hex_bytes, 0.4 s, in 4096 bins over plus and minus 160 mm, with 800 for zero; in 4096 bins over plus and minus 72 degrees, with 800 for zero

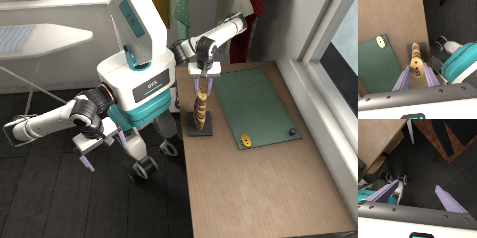R -275 774 405, 0 100 0, -75 0 -66, 128. L 93 812 747, 0 100 1, -100 0 -3, 42. Base. Camera 1866, -1 80 59, 100 2 0

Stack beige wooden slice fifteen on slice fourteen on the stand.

8008008008008008000007FF801837800800800C64800800800
